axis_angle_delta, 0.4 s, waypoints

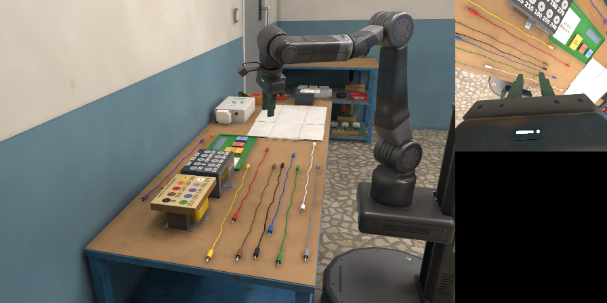R 487 185 291, 9 -25 -96, 53 -80 26, 33. Base. Camera 288 1344 628, 26 -89 -38, -96 -27 -3

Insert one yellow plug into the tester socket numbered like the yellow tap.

position: 2.1 -2.7 -5.3; rotation: -0.50 0.33 0.80 26.2
base: 0.0 0.0 0.0
